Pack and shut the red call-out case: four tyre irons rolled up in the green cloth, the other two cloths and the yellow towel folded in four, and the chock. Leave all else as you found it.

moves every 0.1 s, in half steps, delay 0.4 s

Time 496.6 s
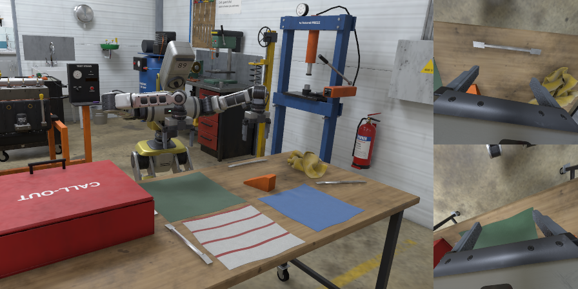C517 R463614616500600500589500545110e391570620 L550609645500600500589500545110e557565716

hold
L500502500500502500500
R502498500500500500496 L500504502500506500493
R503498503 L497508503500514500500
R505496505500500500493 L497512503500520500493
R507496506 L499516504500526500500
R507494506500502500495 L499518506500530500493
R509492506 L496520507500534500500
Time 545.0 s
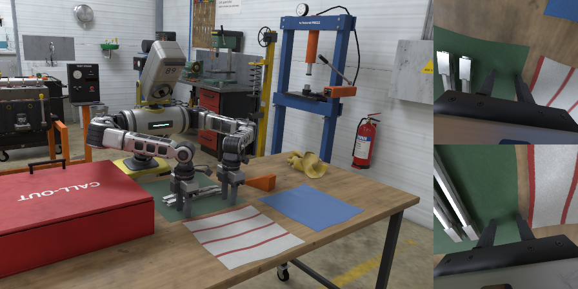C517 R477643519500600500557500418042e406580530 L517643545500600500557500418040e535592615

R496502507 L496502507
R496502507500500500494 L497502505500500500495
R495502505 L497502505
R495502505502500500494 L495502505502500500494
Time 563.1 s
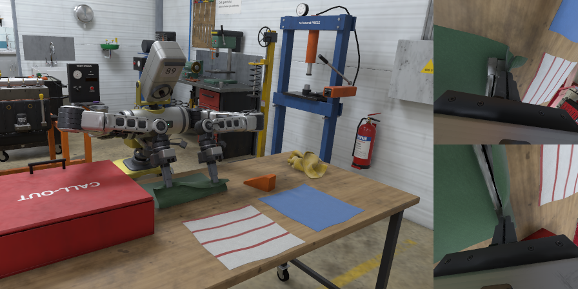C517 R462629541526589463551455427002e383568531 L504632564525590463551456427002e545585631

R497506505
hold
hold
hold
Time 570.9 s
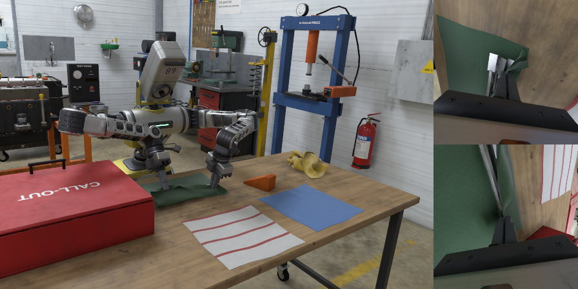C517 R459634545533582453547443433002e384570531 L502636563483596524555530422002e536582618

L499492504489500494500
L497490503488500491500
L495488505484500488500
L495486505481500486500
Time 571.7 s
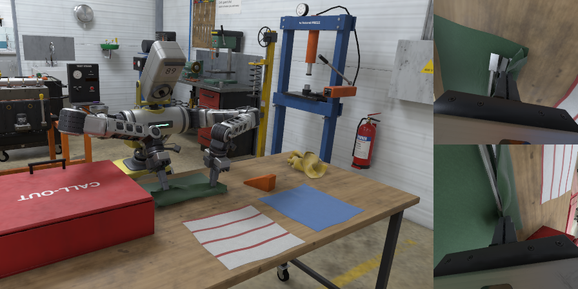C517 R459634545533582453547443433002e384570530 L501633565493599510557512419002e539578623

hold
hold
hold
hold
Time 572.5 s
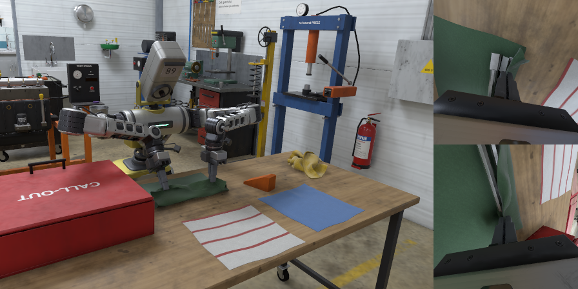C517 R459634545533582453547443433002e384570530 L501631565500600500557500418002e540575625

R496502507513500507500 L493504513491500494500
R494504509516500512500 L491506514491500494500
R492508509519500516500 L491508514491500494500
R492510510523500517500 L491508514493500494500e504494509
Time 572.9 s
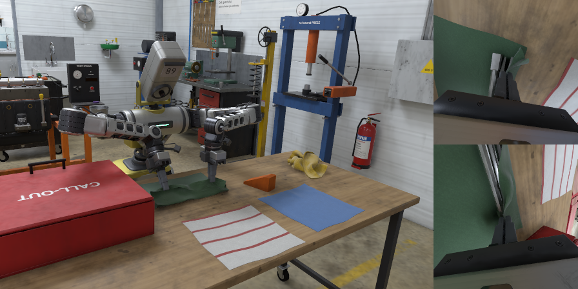C517 R459634546532583454548444432002e384570531 L500631566501600499557498418002e540575626

R492512510523500515500 L491508514493500494500e501490506
R494510511520500512500 L489508512493500496500
R496508507514500509500 L491508512493500496500
R497506505509500506500 L494506511495500497500
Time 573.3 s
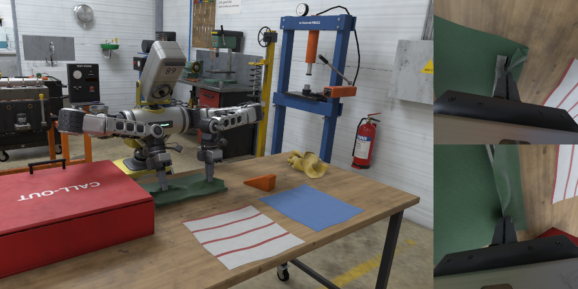C517 R457635548524591466552458426002e384570531 L498633569506600492557490418002e542575628

L494502507497500497500
hold
L500500500
hold
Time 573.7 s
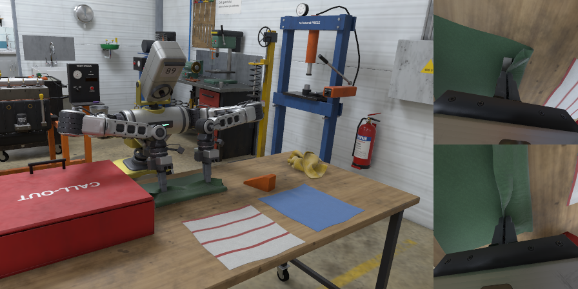C517 R456637549516596478555473421002e384571530 L496635572509599487557484419002e542574630

R500500500500500500513 L500502500500500500513
R497500503 L497502503
R494502509500500500526 L494502509500500500523
R491504512 L491502514
R491506512 L491502514
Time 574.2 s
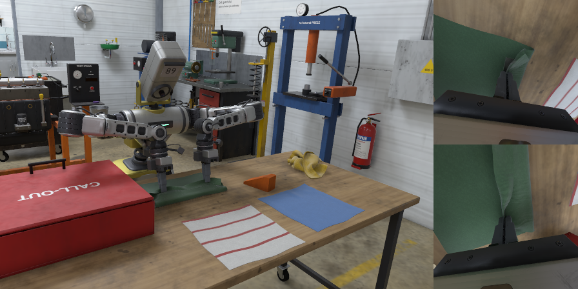C517 R456638550515597479555474421002e384572530 L496635572510598486556483419002e542573630

R489504514502500502500 L489502514502500500500
R488500516507500506500 L488504516505500503500
R488498520510500508500e502490502 L485504521507500504500
R482496525516500512514 L485502523507500506505
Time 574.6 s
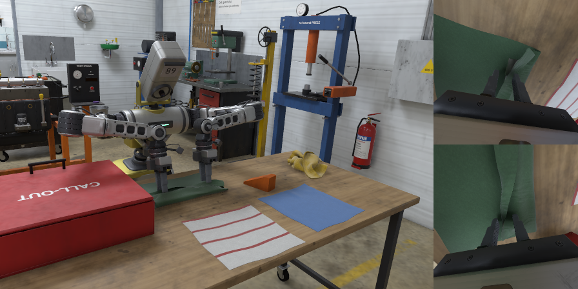C517 R455638551515597479555474421030e384572530 L495635574510598485556483419030e543573630

R479490532518500512500 L482500527507500506500
R476484534520500512519 L484500529509500506509
R480482528518500512500 L483498533511500506500
R486486519514500509500 L482494535509500506506
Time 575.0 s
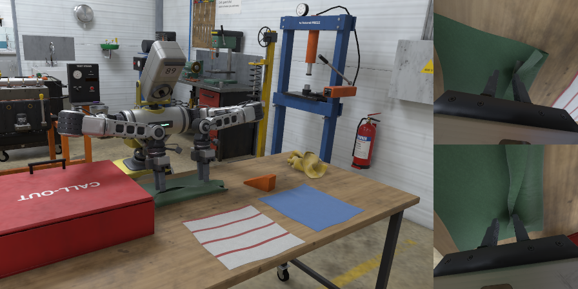C517 R452638556511598484556481420030e384571530 L492636578508599489557487419030e543574630

R492492510507500506500 L485492532509500506500
R497496505503500503500 L488494526507500506500
L492496517
hold
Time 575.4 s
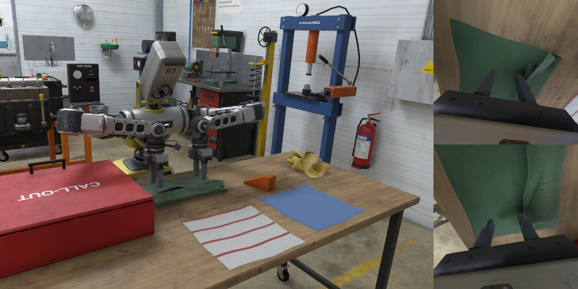C517 R448635562503600497557496418050e383570531 L488636584504600495557494418044e543574631

hold
L500500498502500500500
R500502498 Le498490500
L500502500
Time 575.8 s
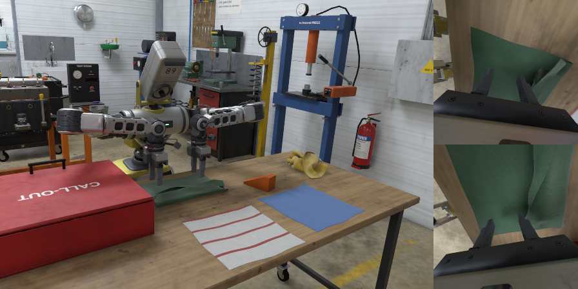C517 R447634563500600501557500418050e383570531 L486634590500600499557499418050e544574632

R500502500e504492499 Le502494500
Re505488497 Le502494498
Re505486497 Le503488497
Re505486495 L500502500e503486497
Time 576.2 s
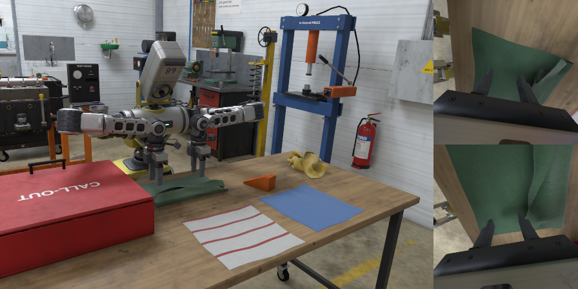C517 R447634563500600500557500418050e383570531 L486634590500600500557500418050e544573632

Re507482495 Le501486496
Re507482495 Le501484496
Re507482495 Le501482494
Re509480496 Le501480494
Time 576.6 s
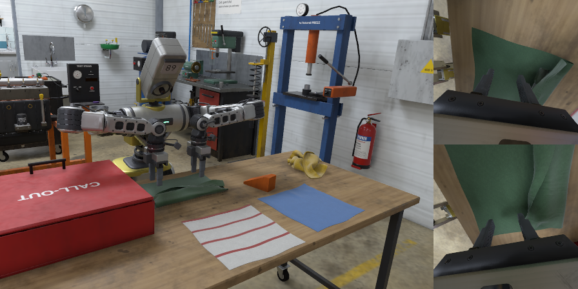C517 R447634563500600501557500418050e384567530 L486634590500600500557500418050e544571631

Re509478496 Le501480494
R500502500e509478496 Le501480494
Re509478496 Le499480494
Re509480496 Le499482494
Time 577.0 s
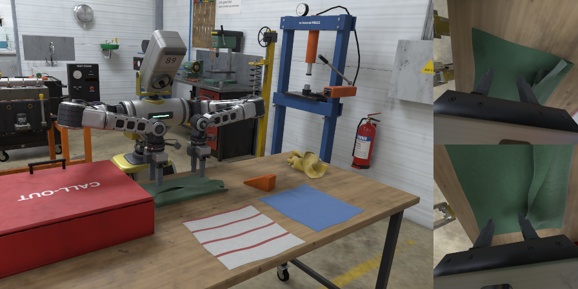C517 R447634563500600501557500418050e385563529 L486634590500600500557500418050e544567630

Re509482498 Le501484494
Re509482498 Le499482496
R500498500e509484498 Le499482496
Re506486499 Le501484496
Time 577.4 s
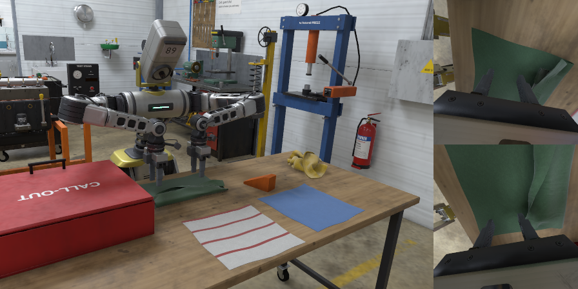C517 R447635563500600501557500418050e387558528 L486635590500600500557500418050e544563628

Re506488499 Le498488498
L500498500
Re506492501 Le500492498
Re504494501 Le500492498
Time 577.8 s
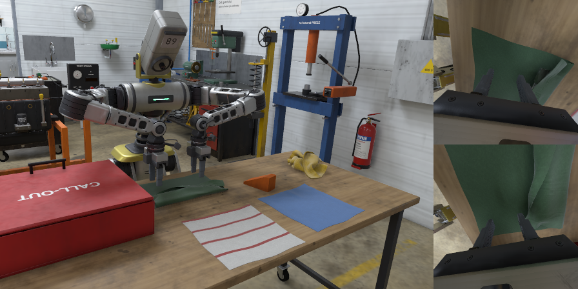C517 R447634563500600500557500418050e389555527 L486635590500600500557500418050e544559627

Re502494500 Le500494500
R500498500
hold
hold
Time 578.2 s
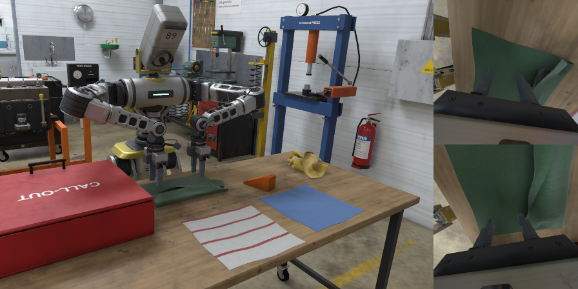C517 R447635563500600500557500418050e390553527 L486635590500600500557500418050e543557627

R498500502 L498498502
R494504509498500500500 L494502509
R488508518498500500505 L488508518498500500506
R477514532498500500500 L479516530
R469520540498500500507 L471520539498500500503
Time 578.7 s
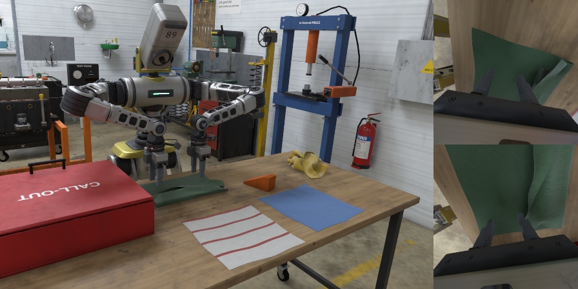C517 R447634563500600500557500418050e390553527 L486635590500600500557500418050e543557627

R471522541498500500500 L471522539498500500500
R476520534 L479520532498500500500
R485518521 L488518520
R494518509 L494516509
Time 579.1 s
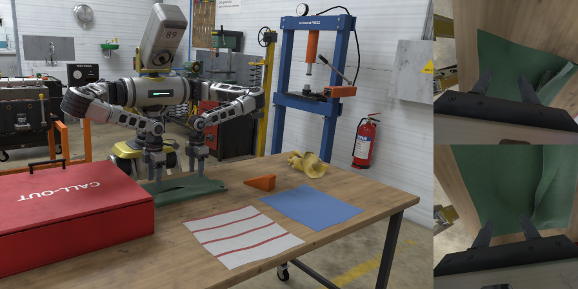C517 R443637568500600499557499418059e390555527 L482637595500600499557499418059e543560626

R498516502 L498514502
R500512500 L500512500
R500506500
R500504500498500500491 L500502500500500500491
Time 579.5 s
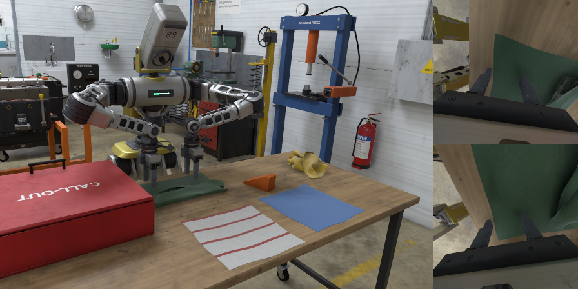C517 R439641574501600498557498418059e391559527 L478641600501600498557498418059e542563625

R503504497 L503502497
R506504491500500498484 L506502493498500500491
R509504486 L508502490
R509504488500502500490 L508502490500500500490
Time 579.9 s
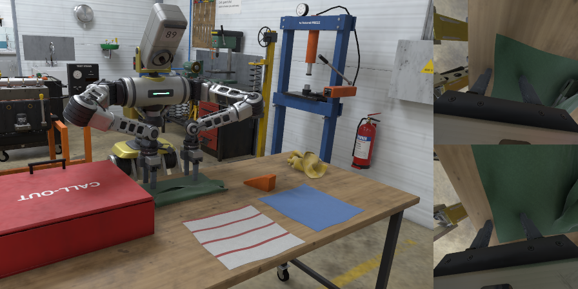C517 R438643574501600498557498418059e392560527 L478643601501600498557498418059e542564625

R508504490 L509502488
R506504489498500500492 L506502489500500500493
R506504489 L506502489
R506504491 L506502491
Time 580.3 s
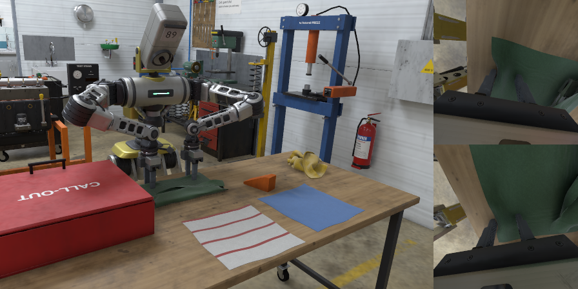C517 R439643573502600498557498418032e391560527 L479643600501600498557498418032e542564625

R504504493 L505502495
hold
hold
hold
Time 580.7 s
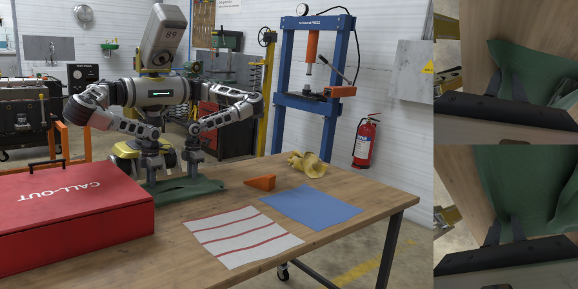C517 R441643571502600497557497418023e391560527 L480643598501600498557498418024e542564625

R500498498 L502498498
R500496498502500502490 L502494498500500500490
R500496502 L500494500
R499496504500500500488 L497498503500500500484
R497498505 L497500505
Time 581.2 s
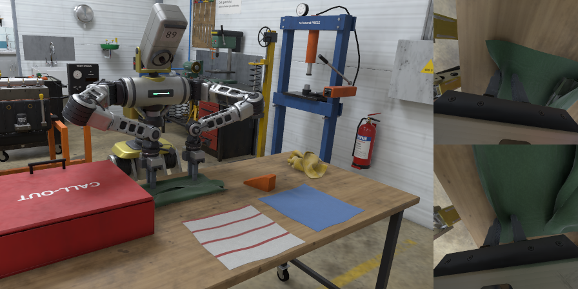C517 R441643571502600497557497418024e391560527 L480643597501600498557498418024e542564626

R497500505 L497500505
hold
hold
hold
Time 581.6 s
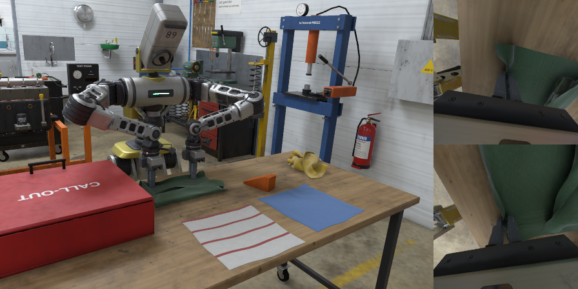C517 R441642571501600498557498418010e391559527 L480642598501600498557498418005e542563626

hold
hold
hold
hold
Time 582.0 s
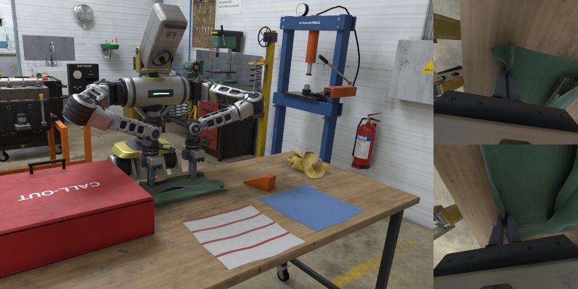C517 R440642572501600498557498418010e391559527 L480642598501600498557498418005e542563626

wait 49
R503490497e502488500 L500492498
R506480493e498480500 L503482495e500492502
R509470488502500500490e496476501 L509470488502500500495e503476503
R512462482 L511462486e505464503
R512456480 L512456482
R512456482 L512456484502500500500
R509466486502500502500 L509466488
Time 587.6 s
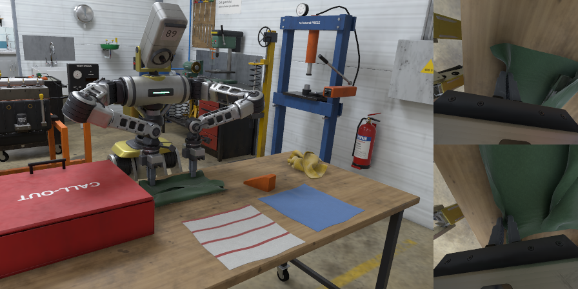C517 R441639571501600498557498418010e391557527 L480639597501600498557498418004e543562626

R508476490 L506476491
R503488495
L502496498
R500500500
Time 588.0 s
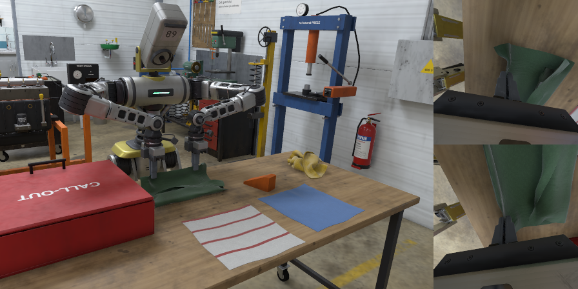C517 R444629567500600499557499418002e388550528 L483629594500600500557500418002e544554627

L500500500
hold
hold
hold
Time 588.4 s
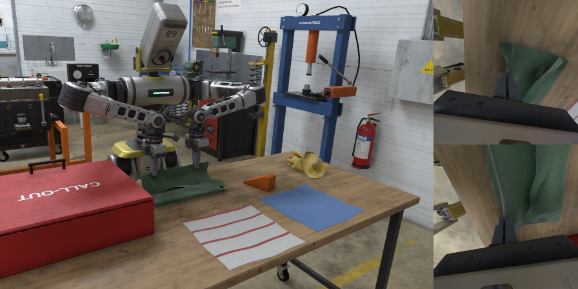C517 R444628566500600500557500418002e388549528 L484628593500600500557500418002e544553628

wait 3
R503490495 L503492495
R508480490498500500500 L508480490
R512468482498500498500 L514466483498500500500
R518458475498500498500 L518456475496500499500
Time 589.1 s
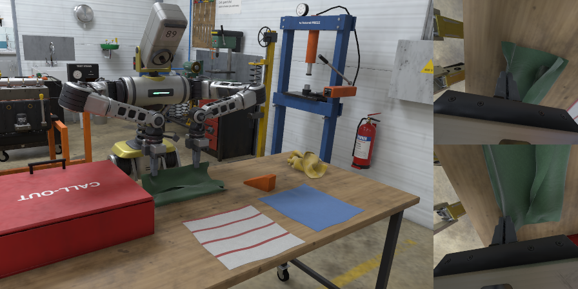C517 R445628566500600500557500418002e388549528 L484628593500600500557500418002e544553628

R521454470497500497500 L521454470497500497500
R524456466 L524456466497500497500
R527462461497500497500e499478504 L526462463497500497500
R530468457495500497500e507476506 L530468457495500497500
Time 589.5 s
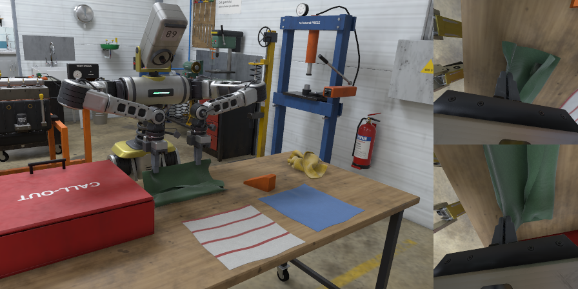C517 R447621562501600499557498418002e387546528 L486621589500600498557498418002e544550629

R532476456495500497500e509484504 L532476454495500497500
R533480452495500497500e510494502 L533480452495500497500
R533488452495500497500 L533488452495500495500
R532498454495500497500 L532498454495500495500
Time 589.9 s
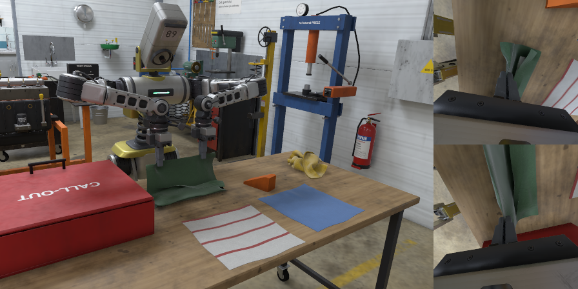C517 R453613554503600496557495418002e387541529 L492613581503600495557495418002e544545630

R532508456495500497500 L532508456497500497500e494502489
R532514456495500497500 L532516456497500497500e494504489
R530520457495500497500 L530520457495500497500
R527524461497500497500 L527524461495500497500
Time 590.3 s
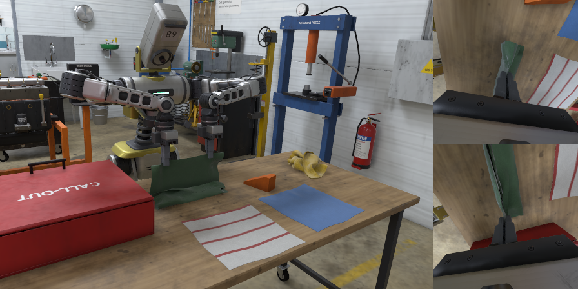C517 R459610545505600492557491418002e388540529 L498610572505600492557491418002e544545629

R524528466497500495500 L524528466495500497500
R520530472495500495500 L520530472495500497500
R516532475 L517532477
R515534479497500497500 L513534478497500497500
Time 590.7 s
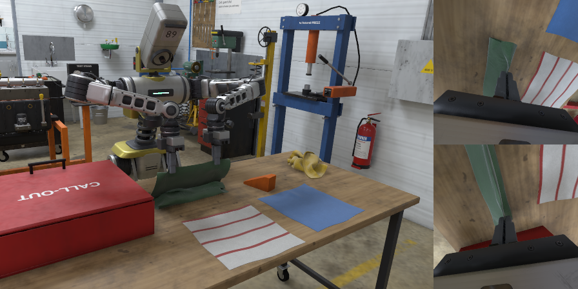C517 R466614535506599489557488418002e392543529 L505614563507599490557488419002e542546627

R512536480495500497500 L512536480497500497500
R512536482 L512538482497500497500
R511536486497500497500 L511536486495500497500
R508536490497500497500 L506536489
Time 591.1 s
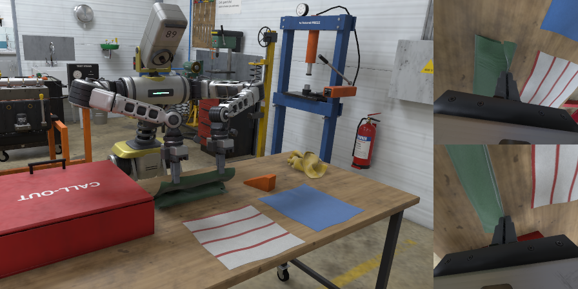C517 R470621529509599487556484419002e395547528 L509620557509599487557485419002e541550624

R504534493 L506534493e495512493
R503532495 L503532497498500500500
R502532498498500500500 L500530498497500497500
R500532500 L500532498
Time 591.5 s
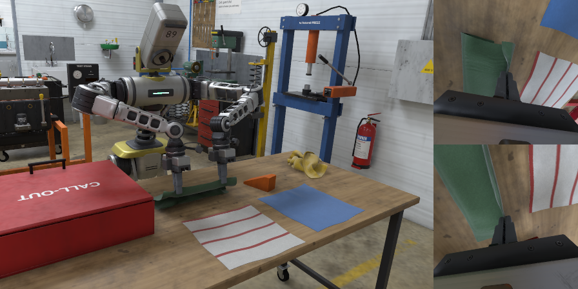C517 R472630526511598484556481419002e399552528 L511629553511598484556481419002e540556622

R498528500498500498500 L500530498
R500522500 L500524500
R500514500 L500512500498500500500
L500504500
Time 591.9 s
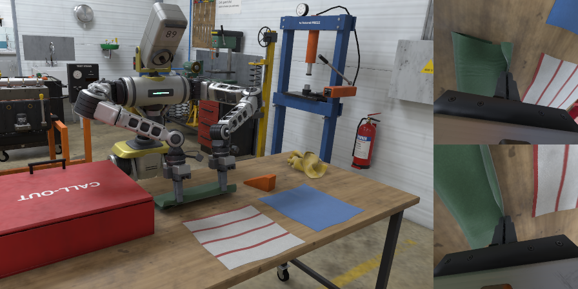C517 R473636525511598483556480420002e400555528 L512636552512598483556479420002e539558621

hold
hold
hold
hold
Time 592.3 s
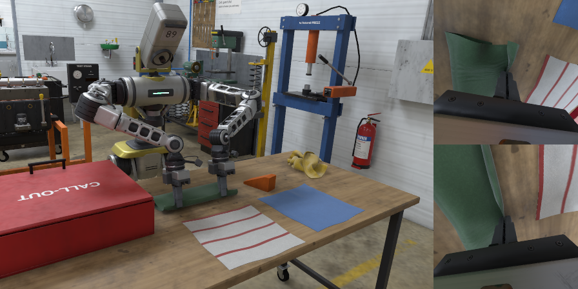C517 R473640525512598483556479420002e400558528 L512640552512598482556479420002e539561621

hold
R503498495500500500513e506492499 L505498495500500500513
R509498488500500500526 L509496488500500500526
R511496486 L509496486
R509498488 L507498487502500500500
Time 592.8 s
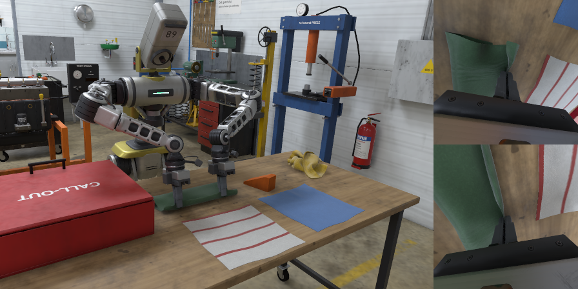C517 R473640525512598483556479420002e400558528 L512640552512598482556479420002e539561621

R506500491503500503500 L506502489503500503500
R506506491507500506500 L506506491507500506500
R509508488510500508500 L510508490510500508500
R509508486514500511500 L511508486514500509500
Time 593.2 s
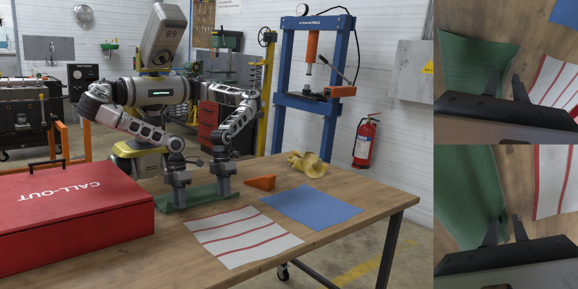C517 R474639523512598483556479420028e402557528 L513639550512598483556479420028e538561619

R512504482514500509500 L512504480514500509500
R515500479512500509500 L515498479512500509500
R515496479510500508500 L514496481511500506500
R512494484509500506500 L512496484509500506500
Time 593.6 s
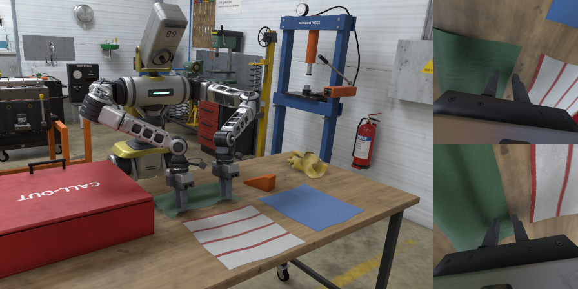C517 R476640520507599489556487418028e406559529 L515640548507599489557487419028e536563617

R506496491
L501498496
hold
hold
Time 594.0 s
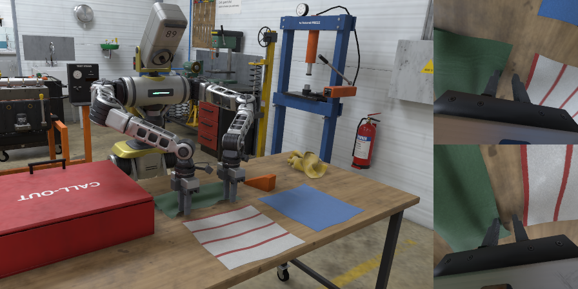C517 R479640516500600499557499418028e413561532 L518640543501600498557498418028e531565612

L502498500
R500490500e500490500 L502490500e500486500
R500476500e500474500 L500476500e498472498
R500460500e500460500 L500460500e498458498
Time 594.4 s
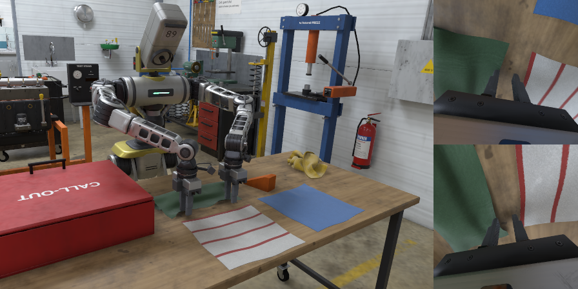C517 R479640515500600500557500418028e413562532 L518640543500600500557500418028e530565611

R500450500e500452500 L500452500e500452500
R500442500e498446500 L500444500e502448500
R500448500e498450500 L500448502e502452500
R500454500e500456500 L500454500e500454500
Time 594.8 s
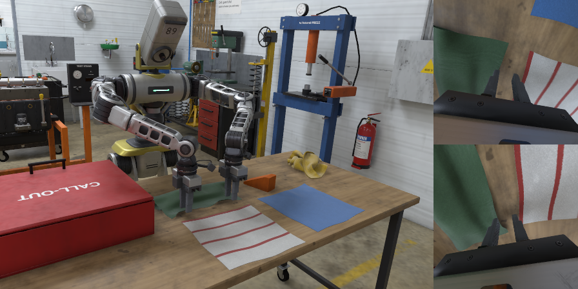C517 R479636515500600499557500418028e413559532 L518636543500600499557500418028e530562611

R500458500e500456500 L500458500e500456500
R500464500e502460500 L500462500e500462500
R500476500e504470501 L500476500e498470500
hold
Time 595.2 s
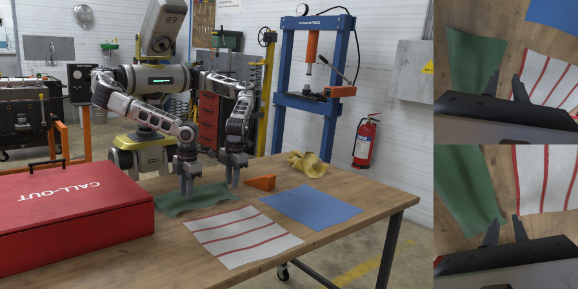C517 R480623515500600499557499418028e413546532 L518623543500600499557500418028e530549611

hold
hold
hold
hold
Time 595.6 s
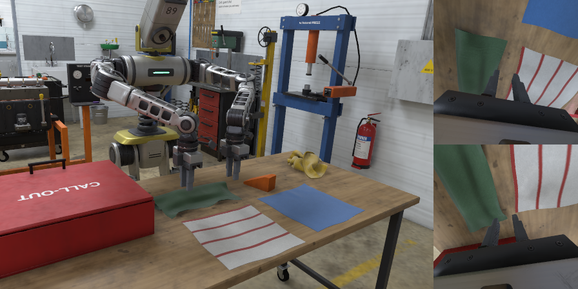C517 R480618515500600499557499418028e413539532 L518618543500600499557499418028e530543611

R491490502 L504498511
R481480502 L505496526
R467466503498500498500 L508492547
R452452504497500497500 L511490564
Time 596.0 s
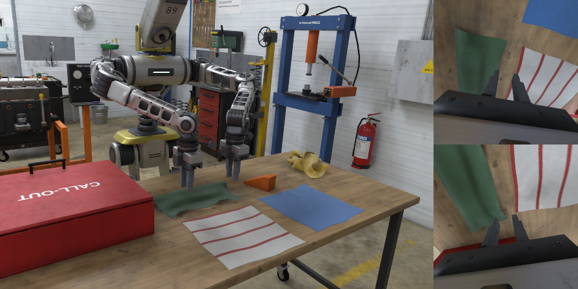C517 R479618515500600499557500418028e413539532 L518618543500600499557499418028e530543611

R441440506495500497500 L514490579
R435436509495500497500 L514490589
R429438507495500497500 L515490591
R425444509497498495500 L515488591502500500500e539476576
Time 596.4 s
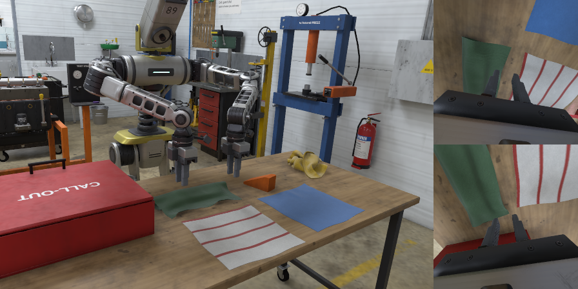C517 R473611516501600498557497418028e404534529 L520616552500600499557499418028e538540619

R421454508497498495500 L515488591
R414466508497500497500 L515488591
R410478510496500499500 L517490592
R410486511494500499500 L516490589
